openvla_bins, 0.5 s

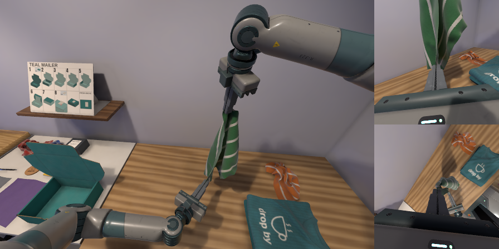R 145 -56 526, 4 58 81, 36 75 -55, 2. L 90 286 713, 55 -33 77, 83 33 -45, 2. Base. Head 8 36. Camera 1673, 0 -81 -59

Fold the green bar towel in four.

129 136 128 127 119 115 3 74 125 110 126 168 161 1 128 128 128 128 128
